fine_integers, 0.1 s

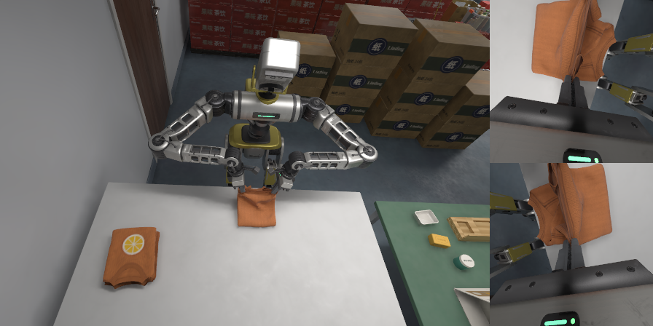R 331 -84 931, 9 28 -96, 100 0 9, 3. L 332 61 930, 8 -27 -96, -100 0 -9, 3. Base. Camera 938 -182 1892, -62 9 -78, 2 99 10
33128,-8390,93083,-21010,-21199,-3951,342,33234,6098,92983,20926,-21270,3875,339,0,0,0

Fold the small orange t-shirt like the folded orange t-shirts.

31237,-8386,90898,-20984,-21159,-3991,46,31405,6103,90816,20878,-21216,3966,37,0,-1,0
